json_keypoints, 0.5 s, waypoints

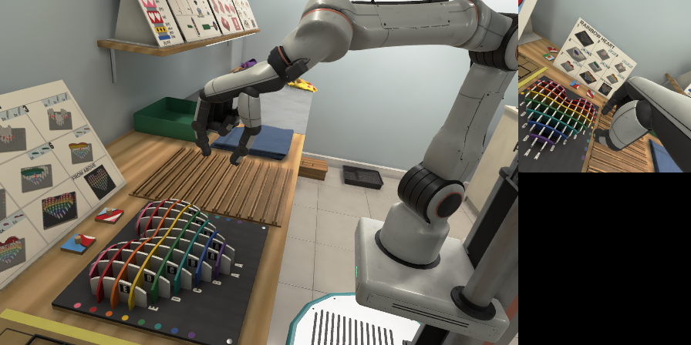R 535 230 1036, 9 0 -100, 100 -1 9, 22, tips 21 36 177, 22 97 178, 8 62 105, -14 57 94, -30 56 85. Base. Camera 344 783 1302, 17 -87 -46, -96 -25 12
{"arm": {"points": [524.6, 229.6, 1155.6, 513.9, 230.3, 1034.2, 556.0, 229.7, 1037.9], "thumb": [21.1, 36.0, 176.6], "index": [21.9, 97.0, 178.2], "middle": [8.5, 62.1, 105.2], "ring": [-14.0, 57.4, 93.7], "little": [-30.4, 55.6, 84.5]}, "base": [0.0, 0.0, 0.000]}

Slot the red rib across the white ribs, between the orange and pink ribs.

{"done": true}
